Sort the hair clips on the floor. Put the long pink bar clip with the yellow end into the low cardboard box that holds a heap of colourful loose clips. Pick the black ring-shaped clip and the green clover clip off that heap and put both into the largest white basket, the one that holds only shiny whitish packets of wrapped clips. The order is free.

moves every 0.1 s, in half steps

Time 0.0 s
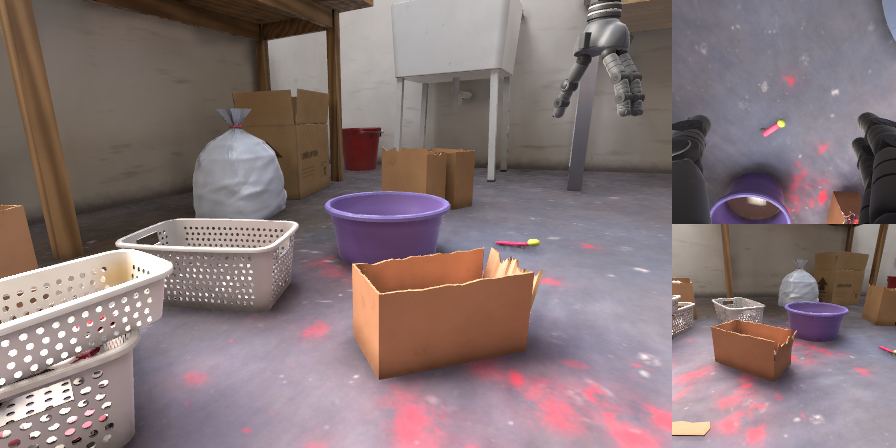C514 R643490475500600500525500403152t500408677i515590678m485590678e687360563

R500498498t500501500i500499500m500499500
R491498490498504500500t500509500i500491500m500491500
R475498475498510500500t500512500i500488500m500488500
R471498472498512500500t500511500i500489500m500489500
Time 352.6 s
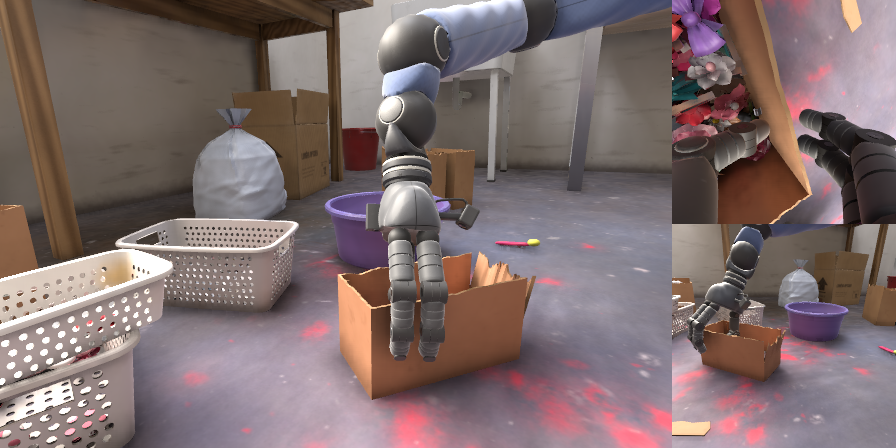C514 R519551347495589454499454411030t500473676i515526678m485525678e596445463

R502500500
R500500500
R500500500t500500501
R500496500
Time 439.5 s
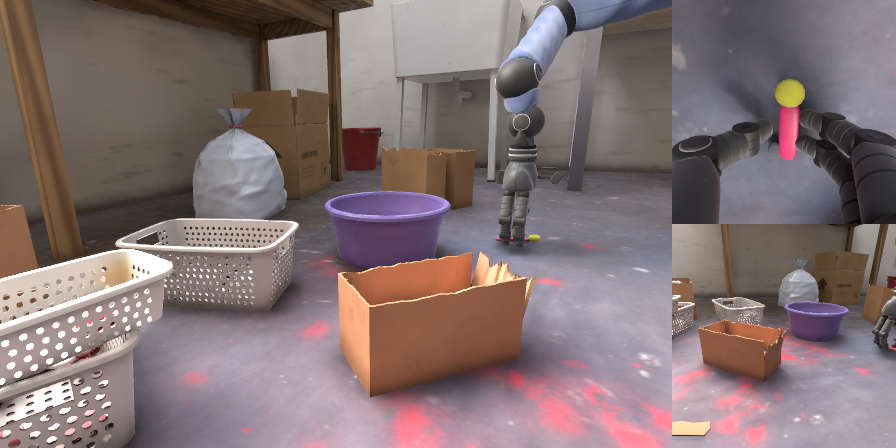C514 R607561474500600500443501418026t500476676i515525678m485524678e661425553

R500456500
R500438500500500500500
R500414498
R500400498
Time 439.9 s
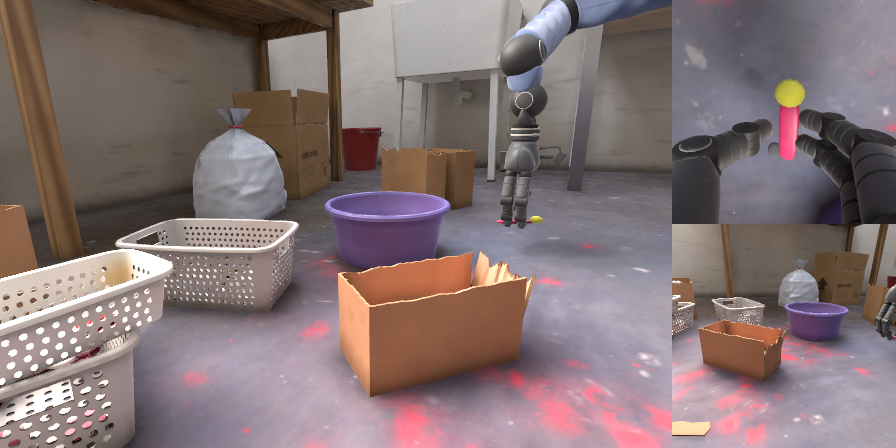C514 R607548474500600500443500418026t500476676i515525678m485524678e665422555

R497394495
R494392491
R485396479500500500500e489478497
R475404463e470476485
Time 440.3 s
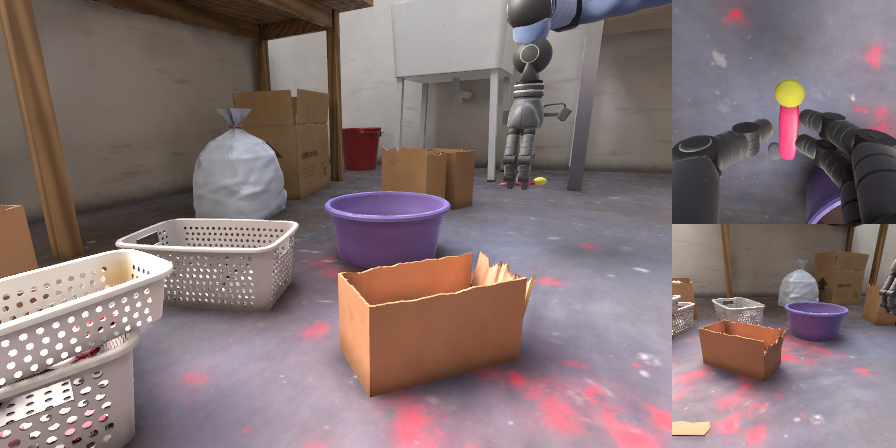C514 R605525472499600500443499418026t500476676i515525678m485524678e668418557

R462424443500500500500e444478472
R452444429499500502500e428478458
R443460417499498504500e418464452
R442478413497498505500e416448442
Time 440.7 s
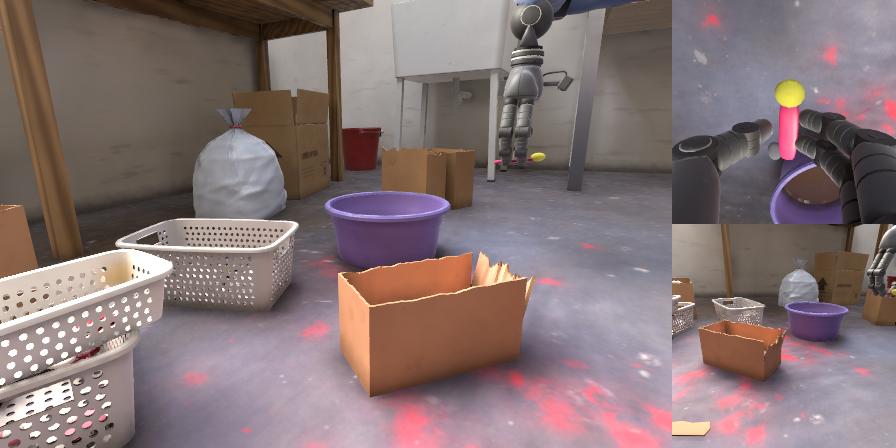C514 R595512458497600499444497417026t500476676i515525678m485524678e653411549

R439488412497498505500e417444436
R440492416498500507500e425458438
R440494414498500507500e430476439
R440494414496498507500e433488434
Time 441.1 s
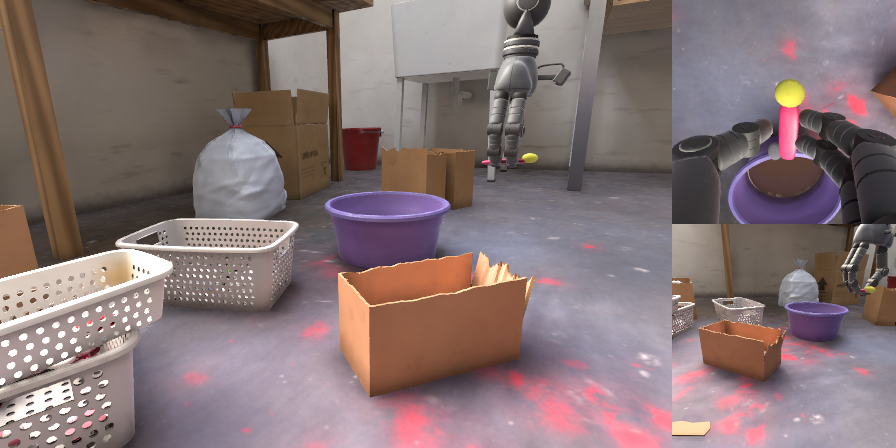C514 R581511438493600497444494417026t500476676i515525678m485524678e635401533

R442496413e434492434
R441496411496500507500e438494431
R442494413496500507500e446498437
R440494414496498507500e447498433
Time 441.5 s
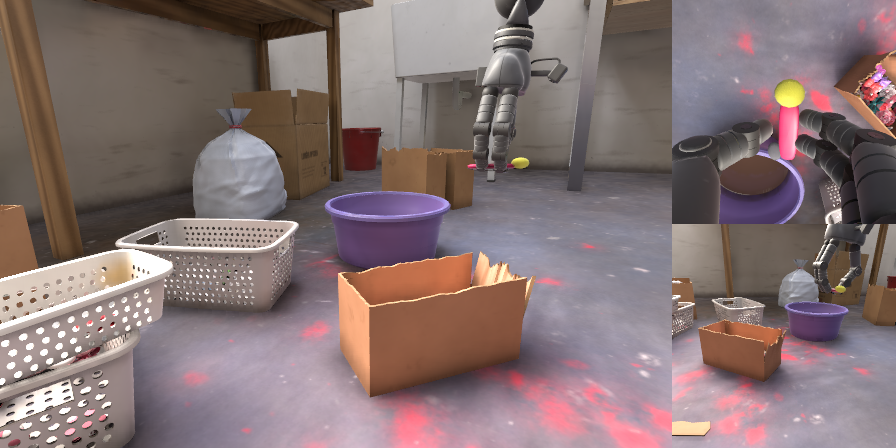C514 R568510419490599495445490417026t500476676i515525678m485524678e620399518

R440496414498498507500e448498430
R440494414498500507500e452498431
R442494413496500507500
R442494415496498507500
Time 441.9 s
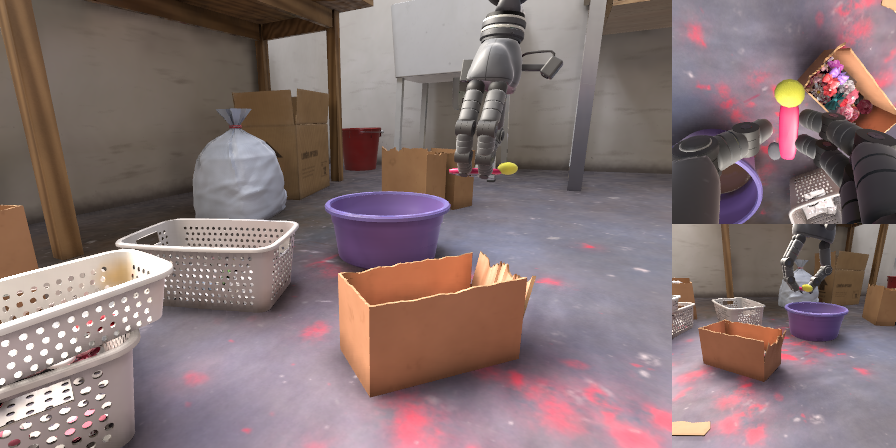C514 R554510399486599493446486417026t500476676i515525678m485524678e609397500

R442500415498498507500
R440506416498500507500e460508421
R441518418498500507500e462514421
R443534427498500507500e467542430
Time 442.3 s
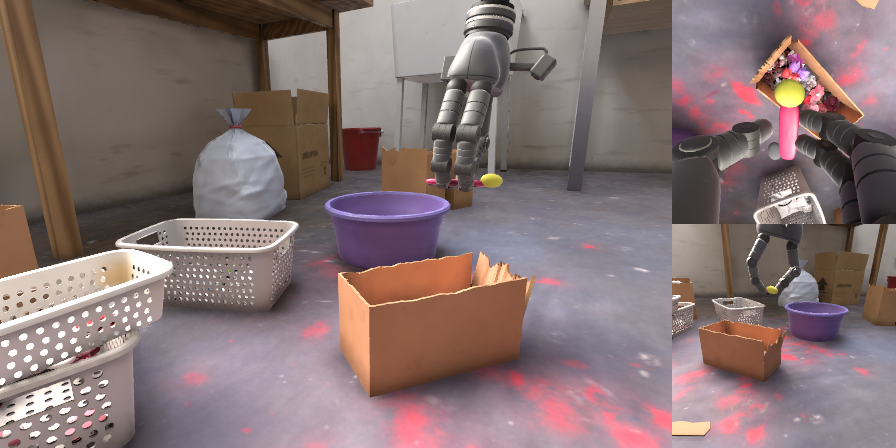C514 R541512381483598492447483417026t500476676i515525678m485524678e600399482

R450558438498500507500
R460574454
R473568474
R483554488
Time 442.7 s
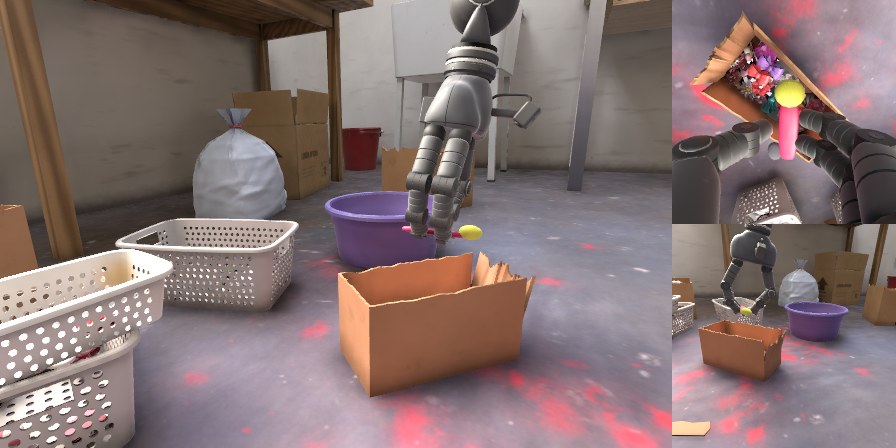C514 R531526370481598491448482417026t500476676i515525678m485524678e594410470

R491530496
R500508500499498502500
R500496502
hold
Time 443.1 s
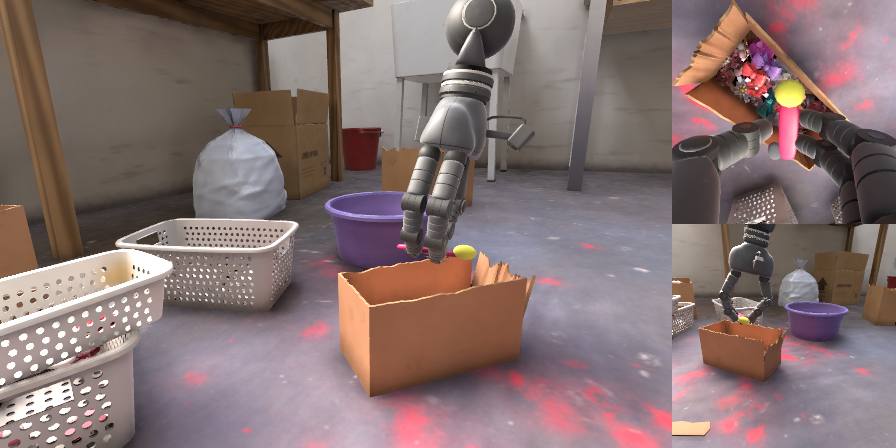C514 R530530369480597490449481416026t500476676i515525678m485524678e594412469

R500500500
R500512500e500506498
R500526500
R500532498
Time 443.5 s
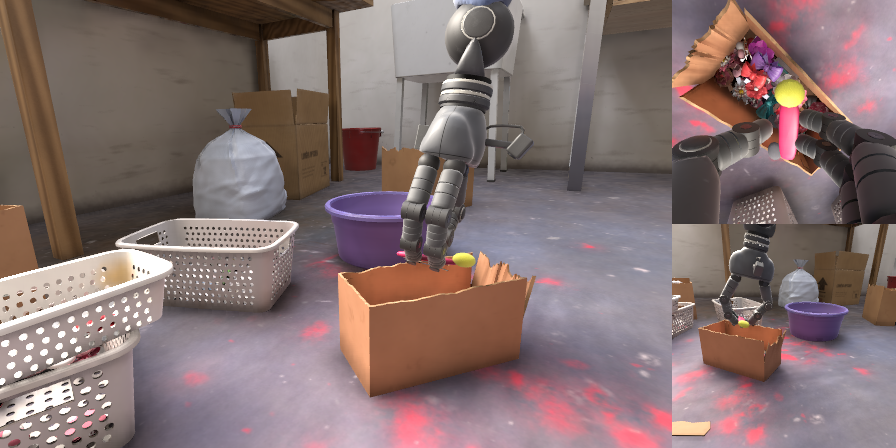C514 R530534369480597490449481416026t500476676i515525678m485524678e594414469

R498534499
R498536500
R500536500
R498530499
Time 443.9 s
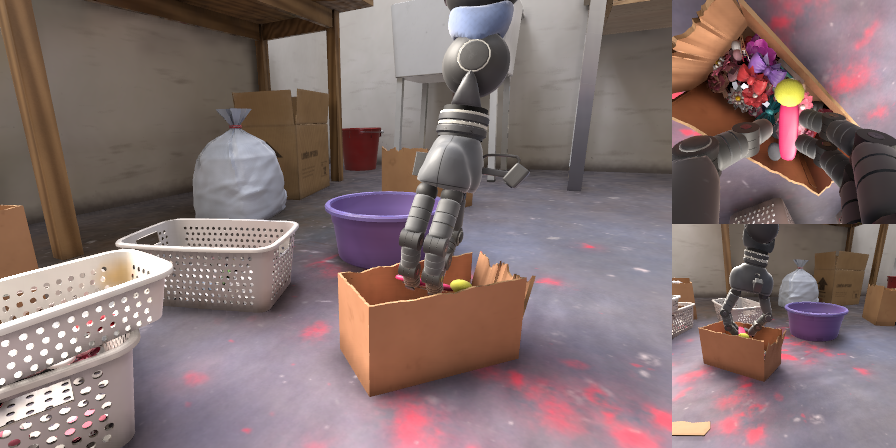C514 R529542369480597490449481416026t500476676i515525678m485524678e593419467

R498524500
R500512500e499510494
Re499502496
hold
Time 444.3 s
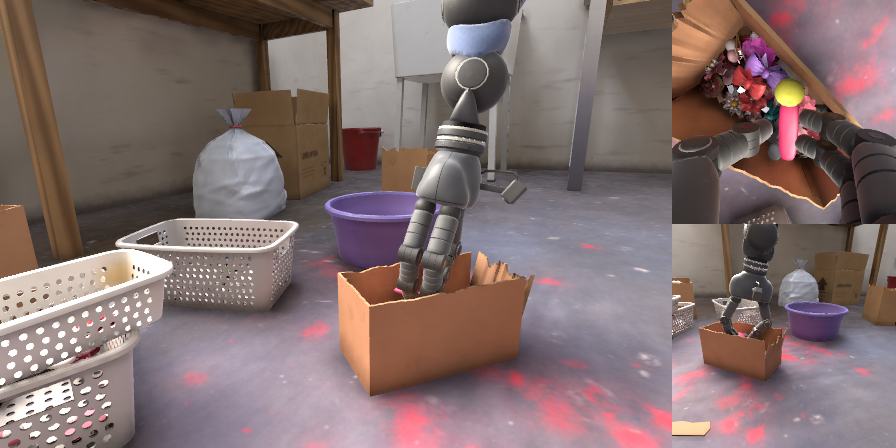C514 R529546369480597490449481416026t500476676i515525678m485524678e593421466

hold
Rt500506498i500496499m500495498
Rt500502500i500498500m500498500
Rt500499500i500501500m500501500
Rt500498500i500502500m500502500
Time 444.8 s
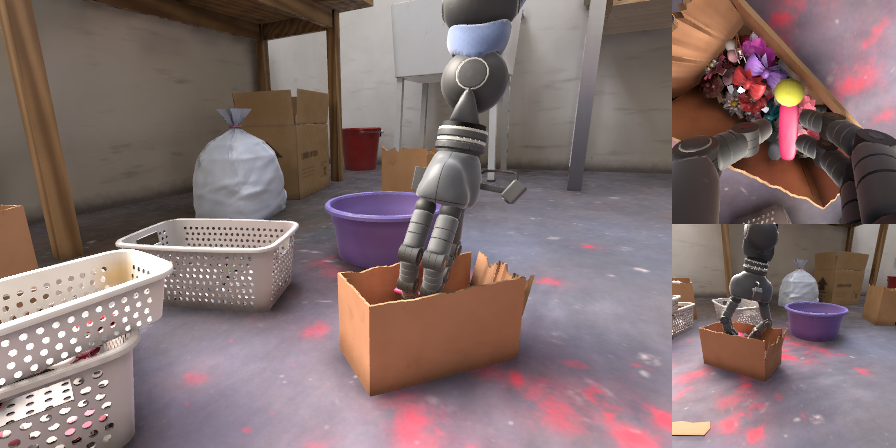C514 R529546369480597490449481416027t500475677i515526678m485524678e593421466

hold
hold
R500494502
R500474502t500499500i500498500
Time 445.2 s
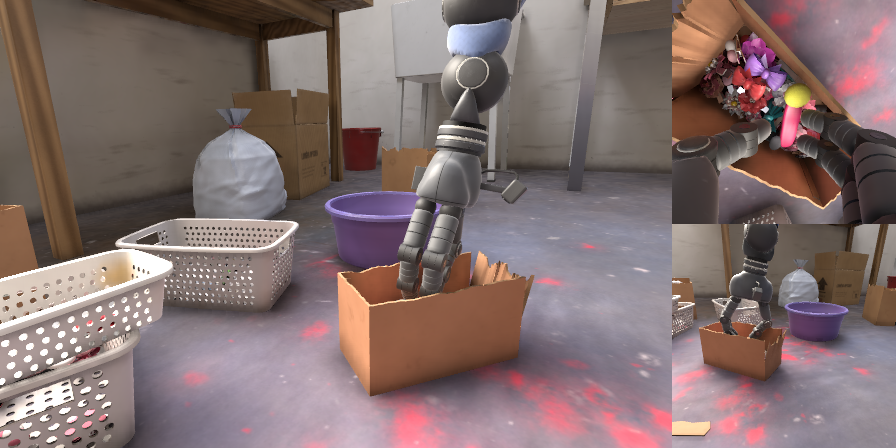C514 R529546369480597490449481416030t500474676i515527678m485526678e593421466

R502450500
R507426502t500498500i500499500m500501500
R512412505e507450521
R516404508
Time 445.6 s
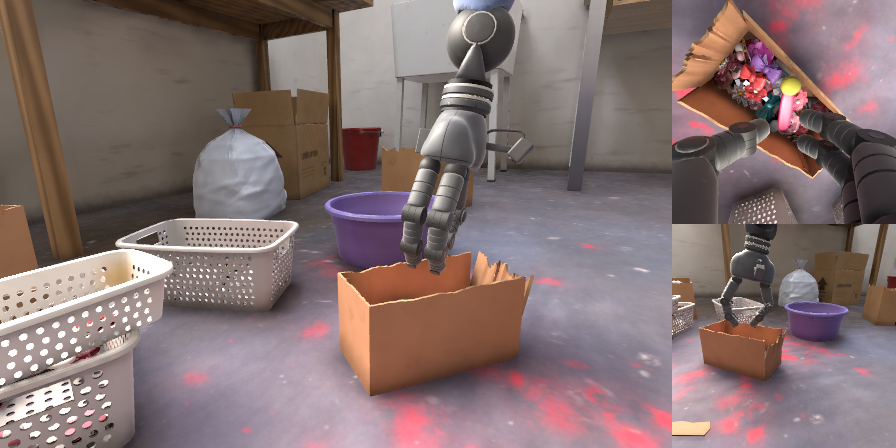C514 R530531370479597490449480416031t500473677i515526678m485526678e594413470

R523404511
R526406512
R523414511e509458518
R520428507i500501500e507462513
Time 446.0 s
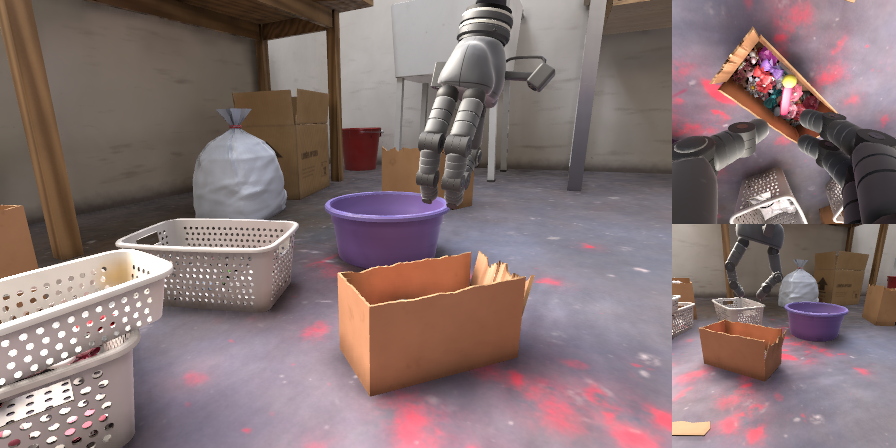C514 R536512372479597490449480416032t500472677i515526678m485527678e597402476

R514444505e507472511
R509474504
hold
hold
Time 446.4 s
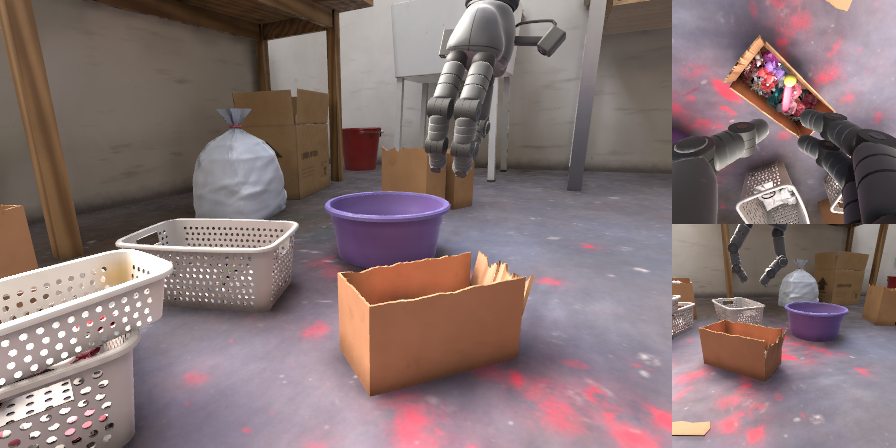C514 R538504373480597490449480416032t500472677i515527678m485527678e598398478

hold
hold
hold
hold
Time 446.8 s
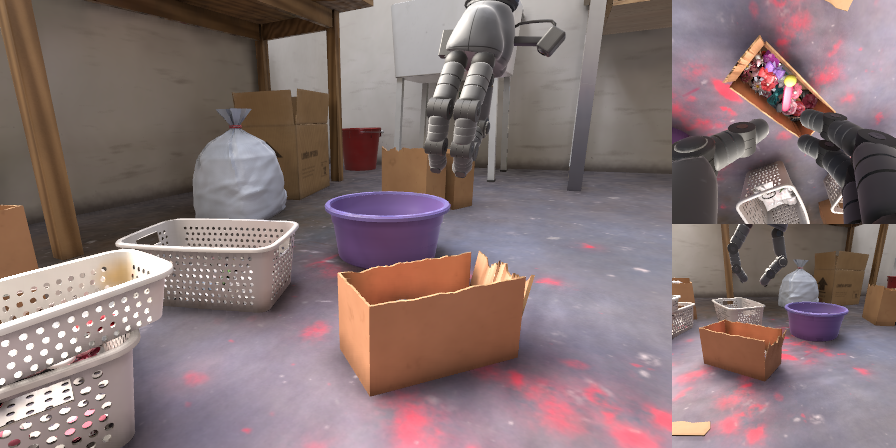C514 R538505373480597490449481416032t500472677i515527678m485527678e598398478

hold
hold
hold
hold
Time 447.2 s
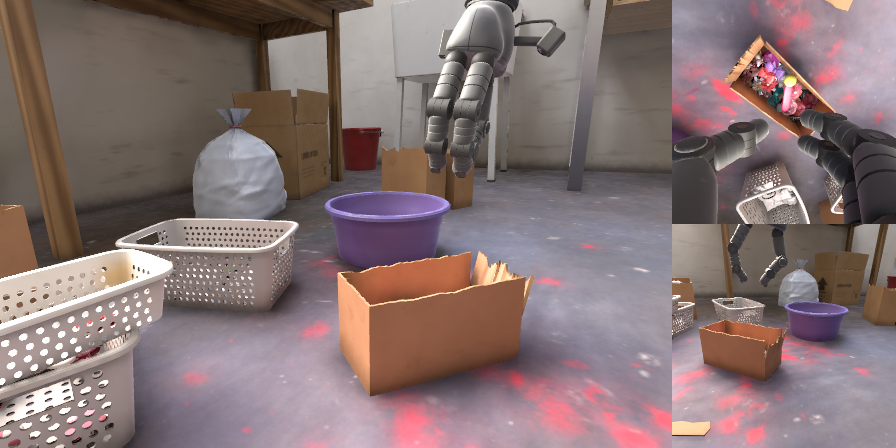C514 R538505373480597490449481416032t500472677i515527678m485527678e598398478

done
